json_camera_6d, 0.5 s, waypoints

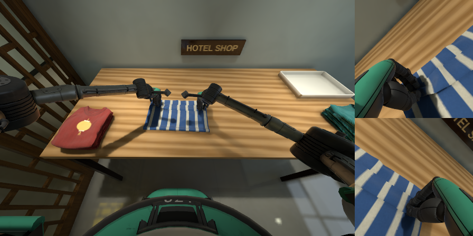R 124 -58 669, 0 60 80, 7 -80 60, 0, tips 15 41 126, 21 50 126, 4 48 126, -13 47 122, -28 49 109. L -113 -83 687, 1 59 80, -14 80 -59, 3, tips 15 -40 123, 21 -57 125, 4 -59 124, -13 -54 122, -27 -56 110. Base. Head 0 48. Camera 1324, 0 -60 -80
{"right": {"position": [0.124, -0.058, 0.669], "rotation": [-0.997, -0.059, 0.042, 0.073, -0.797, 0.600], "gripper": 0.000, "thumb": [0.015, 0.041, 0.126], "index": [0.021, 0.050, 0.126], "middle": [0.004, 0.048, 0.126], "ring": [-0.013, 0.047, 0.122], "little": [-0.028, 0.049, 0.109]}, "left": {"position": [-0.113, -0.083, 0.687], "rotation": [0.990, 0.108, -0.093, -0.142, 0.798, -0.586], "gripper": 0.003, "thumb": [0.015, -0.040, 0.123], "index": [0.021, -0.057, 0.125], "middle": [0.004, -0.059, 0.124], "ring": [-0.013, -0.054, 0.122], "little": [-0.027, -0.056, 0.110]}, "base": [0.000, 0.000, 0.000], "head": [0.001, 0.839]}

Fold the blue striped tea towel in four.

{"right": {"position": [0.124, -0.058, 0.670], "rotation": [-0.997, -0.059, 0.042, 0.073, -0.797, 0.600], "gripper": 0.000, "thumb": [0.019, 0.076, 0.109], "index": [0.018, 0.030, 0.116], "middle": [0.005, 0.039, 0.121], "ring": [-0.013, 0.046, 0.122], "little": [-0.028, 0.050, 0.109]}, "left": {"position": [-0.113, -0.083, 0.687], "rotation": [0.990, 0.108, -0.093, -0.142, 0.798, -0.586], "gripper": 0.014, "thumb": [0.015, -0.033, 0.124], "index": [0.021, -0.062, 0.126], "middle": [0.004, -0.061, 0.126], "ring": [-0.013, -0.062, 0.122], "little": [-0.027, -0.061, 0.108]}, "base": [0.000, 0.000, 0.000], "head": [0.000, 0.838]}
